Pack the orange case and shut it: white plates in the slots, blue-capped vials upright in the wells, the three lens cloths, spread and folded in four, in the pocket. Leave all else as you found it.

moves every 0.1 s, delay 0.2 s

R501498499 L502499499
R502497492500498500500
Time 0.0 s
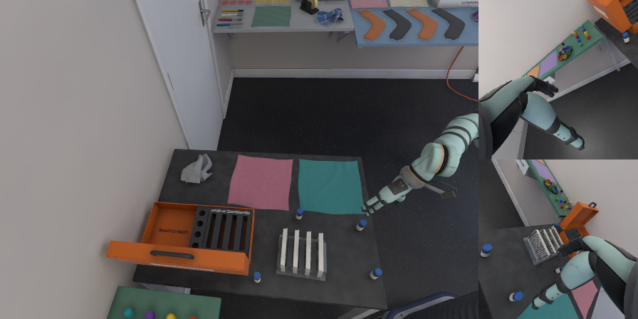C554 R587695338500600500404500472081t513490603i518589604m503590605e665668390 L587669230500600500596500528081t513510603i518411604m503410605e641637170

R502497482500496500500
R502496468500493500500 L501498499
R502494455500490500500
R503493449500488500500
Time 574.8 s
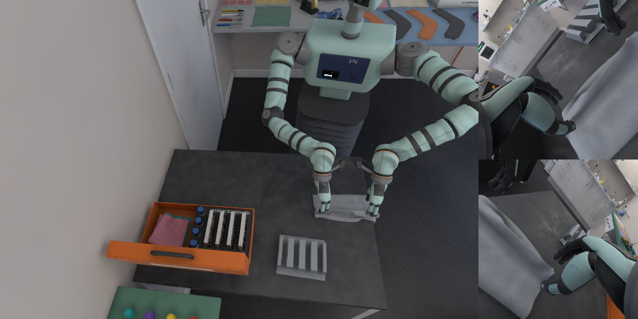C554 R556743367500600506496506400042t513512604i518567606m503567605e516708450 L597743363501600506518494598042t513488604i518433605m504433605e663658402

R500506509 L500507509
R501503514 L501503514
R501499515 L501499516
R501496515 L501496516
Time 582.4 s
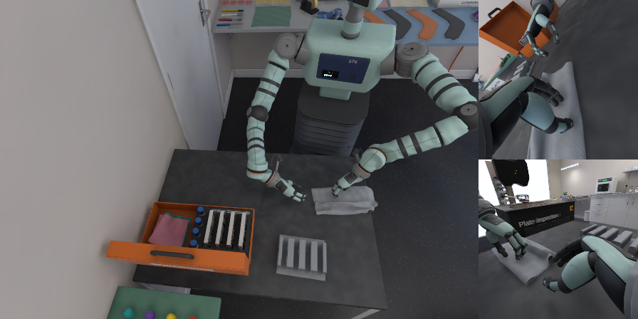C554 R540745382573565521534492406030t513518604i518560605m504561605e500720467 L580754387498600498588503548033t511483604i518438605m504437605e663670402

L500500514t503502500
L500500513t503502501
L499500510
L500500507t502502501
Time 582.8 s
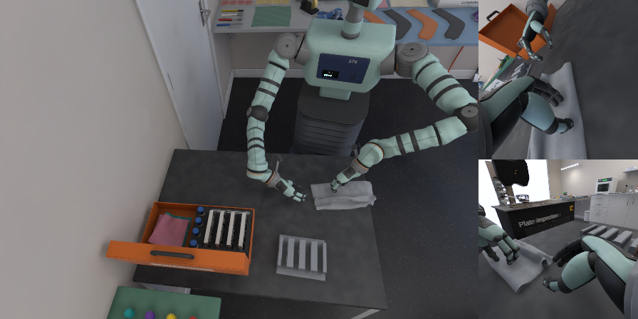C554 R540745382573565521534492406030t513518604i518560605m504561605e500720467 L579754392498600498588503548034t513484604i518438605m504437605e665672402

L500501506
hold
hold
hold
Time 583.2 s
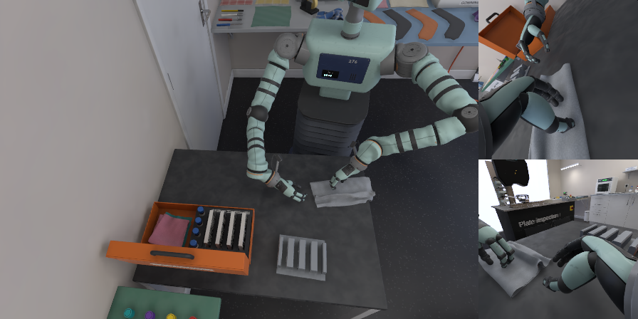C554 R540745382573565521534492406030t513518604i518560605m504561605e500720467 L579754395498600498588503548034t513484605i518438605m504437605e665673402

R502500499 Lt501501500
R504501497 L501501501500500500500
R506503496500501499500
R508504495
R509504493
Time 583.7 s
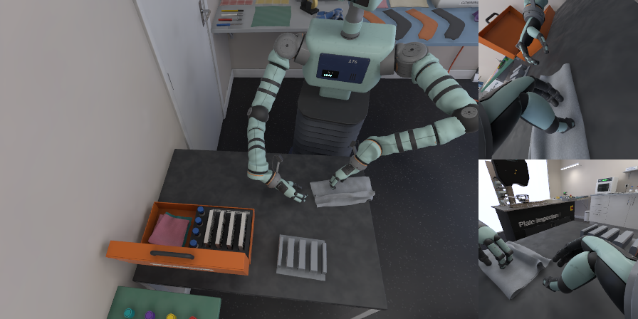C554 R540745381573564521534492406030t513518604i518560605m504561605e501720466 L579754395498600498588503548034t513484605i518438605m504437605e665673402

R509504493499500499500
R508504493499501499500
R509504494500501499500
R509504494500501499500 Lt500501500
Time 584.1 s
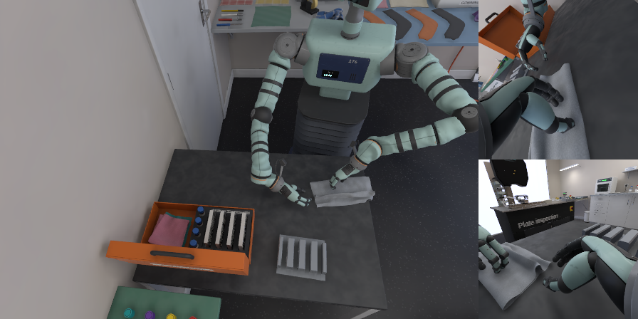C554 R544748377575563520533491406030t513518604i518560605m504561605e506719462 L579754395498600498588503548034t513484605i518438605m504437605e665673402

R509504495
R510504497
R512503500500501500500
R512502502
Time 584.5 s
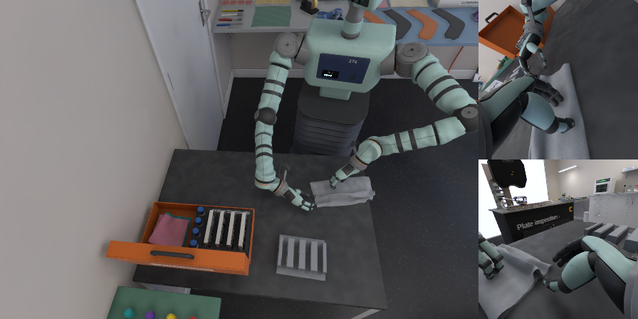C554 R548751374576562520532490406030t513518604i518560605m504561605e510718459 L579754395498600498588503548034t513484604i518438605m504437605e665673402

R512501502499501500500
R512500502
R510499503500501500500
R507498502
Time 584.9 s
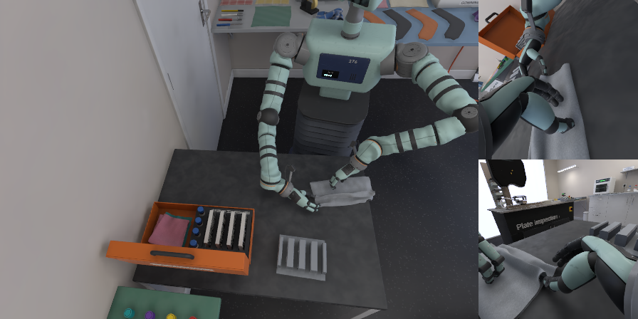C554 R554752374576562518531490405030t513518604i518560605m504561605e512720460 L579754395498600498588503548034t513484604i518438605m504437605e665673402

R505498502
hold
hold
hold
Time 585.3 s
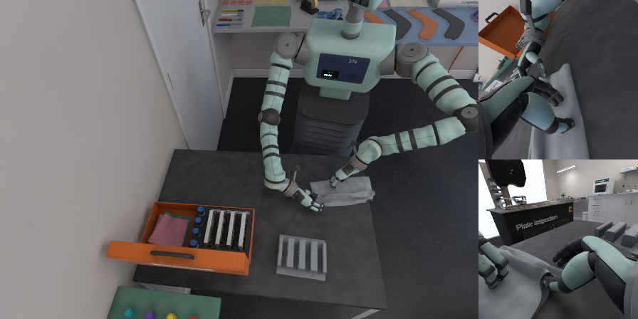C554 R557752375576562518530490405030t513518604i518560605m504561605e513721461 L579754395498600498588503548034t513484604i518438605m504437605e665673402

R501499499500501500500 Lt500502500
R502499498500503500500
R502498496500506500500
R502498495500507500500 Lt499502501
R502498496500508500500
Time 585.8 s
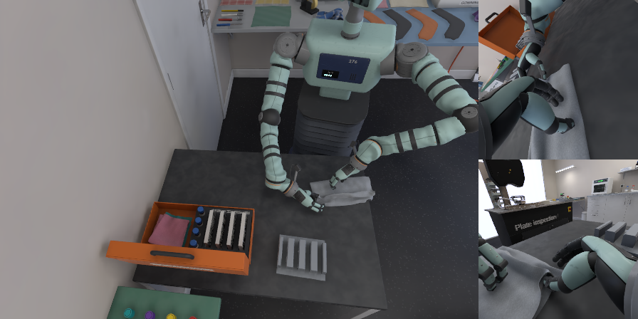C554 R557752374577562515527490404030t513518604i518560605m504561605e513722462 L579754395498600498588503548034t513484604i518438605m504437605e665673402

R501498496500509500500
R500498495499509500500
R500499495499508500500
R500499495500508500500
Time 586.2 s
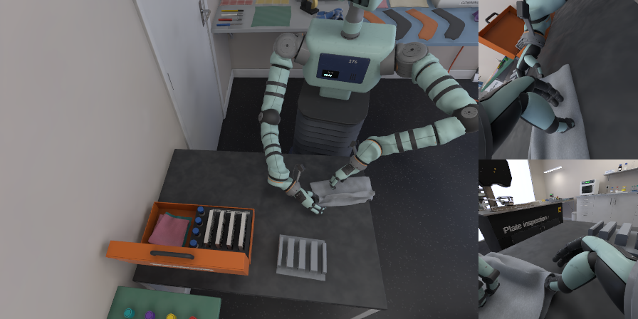C554 R558752371578562507516491402030t513518604i518560605m504561605e513723463 L579754395498600498588503548034t513484605i518438605m504437605e665673402

R500498495500509500500e495501502
R499498496501509501500e494501503
R499499497501509501500e498502503
R500499497500508501500 Lt500502500
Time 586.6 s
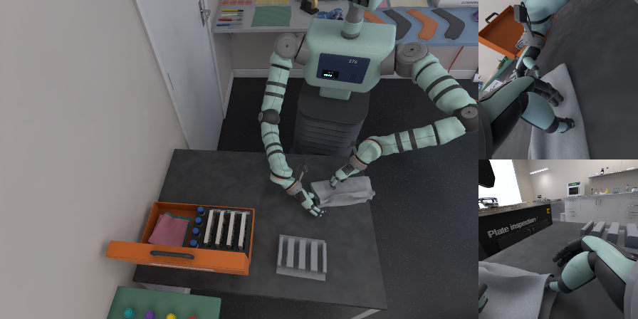C554 R557752368578563496502491400030t513518604i518560605m504561605e512725466 L579754395498600498588503548034t513484605i518438605m504437605e665673402

R500498496500508501500
R500498496500508501500
R500498497500507501500
R500498499500505501500
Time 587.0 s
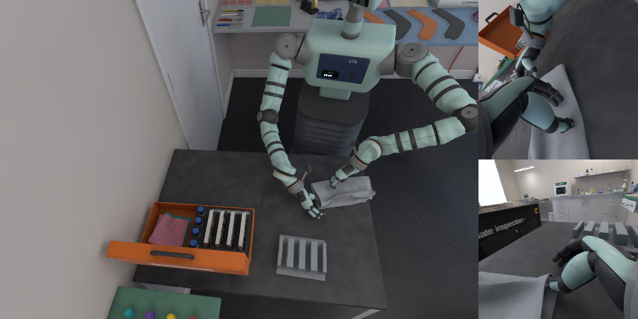C554 R557752365576564486489492401030t513518604i518560605m504561605e512726467 L579754395498600498588503548034t513484605i518438605m504437605e665673402

R500498499500503500500
R500498500500502500500
hold
hold
